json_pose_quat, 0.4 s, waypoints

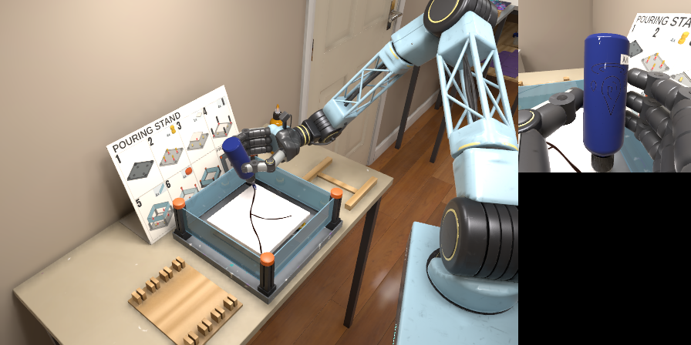R 628 -256 185, 63 77 -7, 77 -64 0, 46, tips 0 -35 176, 30 34 178, 0 33 178, -30 32 178. Base. Camera 251 622 897, 27 -73 -62, -94 -35 0
{"arm": {"position": [0.628, -0.256, 0.185], "rotation": [0.291, -0.662, -0.312, -0.617], "gripper": 0.046, "thumb": [0.000, -0.035, 0.176], "index": [0.030, 0.034, 0.178], "middle": [0.000, 0.033, 0.178], "ring": [-0.030, 0.032, 0.178]}, "base": [0.000, 0.000, 0.000]}

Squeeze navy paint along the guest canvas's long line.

{"arm": {"position": [0.620, -0.237, 0.187], "rotation": [0.291, -0.662, -0.313, -0.616], "gripper": 0.031, "thumb": [0.000, -0.024, 0.173], "index": [0.030, 0.026, 0.177], "middle": [0.000, 0.026, 0.176], "ring": [-0.030, 0.027, 0.176]}}
